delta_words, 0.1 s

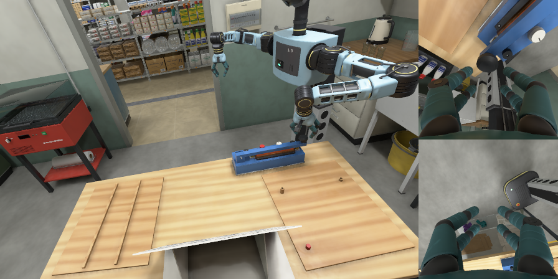R 6 500 1376, 0 100 0, 99 0 -17, 30, tips 19 -23 131, 19 23 131, -19 24 131, -19 -24 131. L 357 608 799, 23 93 27, -78 1 63, 50, tips 18 32 131, 19 -34 132, -19 -30 131, -19 30 131. Base. Camera 770, -9 60 80, 99 14 0

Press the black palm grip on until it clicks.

R right 0 close 1i500500500m500500500 L right 1 up 4 tipaway 0 close 1t500500500i500501500m500498500r500501500
